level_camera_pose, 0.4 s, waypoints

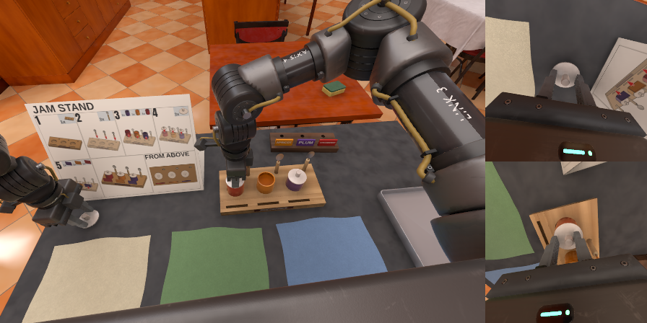R -23 497 317, -3 100 0, -9 0 100, 30. L -459 562 227, 4 100 1, -10 -1 100, 35. Base. Head -7 53. Camera 586, 0 79 61, 100 0 0
R494624329497600500491500600030 L385640307504600501490499600035 B500500500 E500500

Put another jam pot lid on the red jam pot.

R494622329497600500491500600030
